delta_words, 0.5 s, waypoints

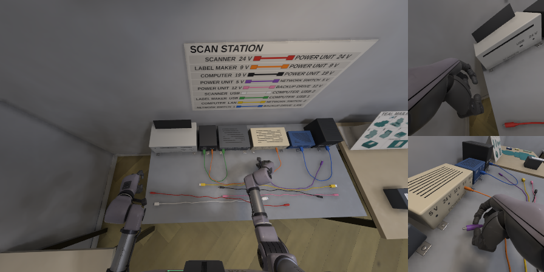R 373 891 203, -14 89 43, 99 10 13, 0, tips 11 35 109, 21 53 110, 5 46 62, -12 44 55, -28 41 51. L -334 767 73, -2 99 10, 20 10 -98, 13, tips 16 -27 108, 23 -66 109, 5 -43 74, -11 -40 66, -27 -38 59. Base. Head 0 66. Camera 934, 0 91 41, 100 0 0

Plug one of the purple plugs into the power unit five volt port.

R down 12 near 22 tipaway 0t500499500i500501500m500500499r500500499l500500500 L left 1 close 1t499500500i500500500m500500499r500500500l500500500 B500499500
